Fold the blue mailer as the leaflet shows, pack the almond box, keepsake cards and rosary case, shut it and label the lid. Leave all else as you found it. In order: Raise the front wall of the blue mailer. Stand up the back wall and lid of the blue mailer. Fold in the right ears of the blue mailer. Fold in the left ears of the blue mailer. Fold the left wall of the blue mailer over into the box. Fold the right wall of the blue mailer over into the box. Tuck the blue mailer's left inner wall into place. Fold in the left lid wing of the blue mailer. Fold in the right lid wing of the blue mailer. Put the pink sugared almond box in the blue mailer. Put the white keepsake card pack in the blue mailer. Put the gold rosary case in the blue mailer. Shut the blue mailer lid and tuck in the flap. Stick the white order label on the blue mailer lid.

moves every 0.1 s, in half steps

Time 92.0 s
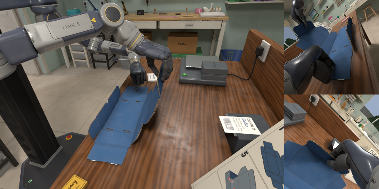C531 R515557381518598498598482493000t516538624i521551626m503549626r487547622l473549610e418520336 L489603439507590458484543589000t521456580i517453624m506456574r490460566l478461559e419568524

hold
R500502500502502502500
hold
R502502500500500500500
Li500501500
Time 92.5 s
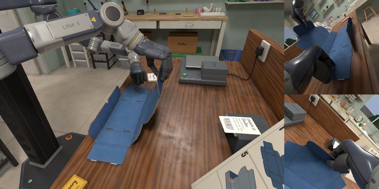C531 R515557382518598499598482493000t516538624i521551626m503549626r487547622l473549610e418520336 L489603439507590458484543589000t521456580i517452624m506456574r490460566l478461559e419568524

R485498503500500498500
R460488509499500492500
R441482512498500487500e473492461
R435484511499500486500e471492460
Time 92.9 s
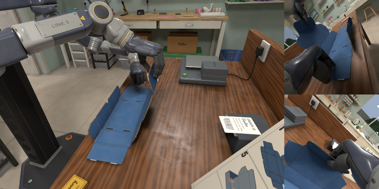C531 R507554383524597498597476493000t516538624i521551626m503549626r487547621l473549610e414519331 L489603439507590457484543589000t521456580i517452625m506456574r490460566l478461559e419568525

R435488511501502484500e470498462
R435492513501502482500e470506464
R433500510500500480500e470514466
R435504511498500477500e475516471 Li500502499
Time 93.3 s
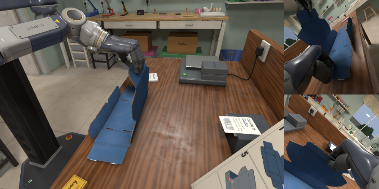C531 R493552386538592497592461493000t516538624i521550626m503549626r487547621l473549610e407520323 L489603439507590457484543589000t521456580i517451625m506456574r490460566l478461559e419568525

R439506511498500477500e478522478 Le503506494
R439510511500500478500e479530482
R441514510500500478500e482530487 Li501503499
R443518510500500478500
